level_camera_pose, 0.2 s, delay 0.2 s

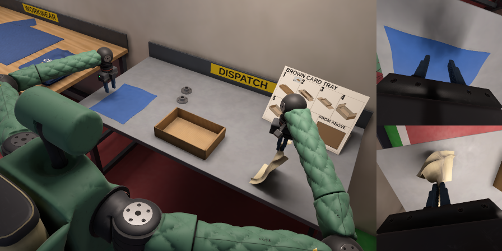R 384 848 853, 0 100 0, -90 0 44, 6. L -429 988 1457, 0 100 0, 51 1 86, 45. Base. Camera 1054, 1 65 76, 100 -2 0
R596712463500600500410500544006 L393747614500600500551501586045 B500500500

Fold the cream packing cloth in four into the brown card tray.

R587704470500600500411501545006 L393747614500600500551500586045
